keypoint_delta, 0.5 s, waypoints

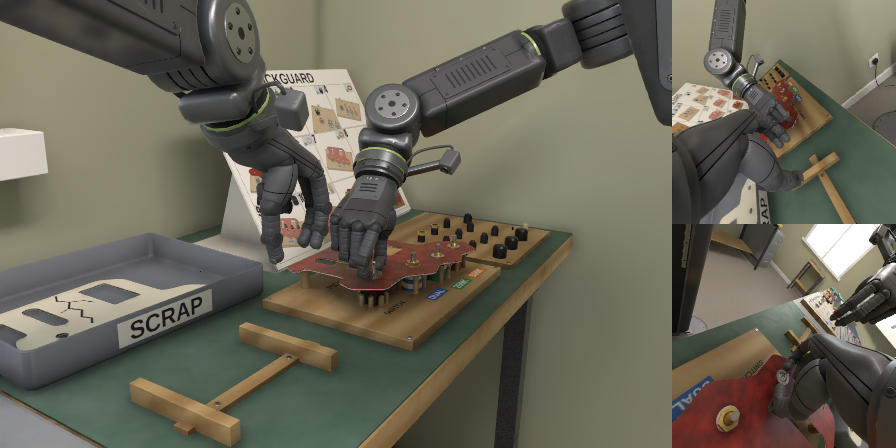R 43 243 653, -2 100 -5, -38 -6 -92, 11, tips 13 23 90, 14 56 91, 6 36 60, -8 34 53, -18 33 49. L -38 164 532, 0 100 0, -52 0 -85, 40, tips 13 -13 104, 20 -66 105, 6 -65 105, -8 -34 56, -18 -33 50. Base. Camera 273, 0 26 96, 100 -1 0

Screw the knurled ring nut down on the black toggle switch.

R499499499494500493506500501t501504500i500496499m499500502r499500503l501500501 L498500499504501504499501497t500500500i500501500m500499500r499500500l500500500 B500500500
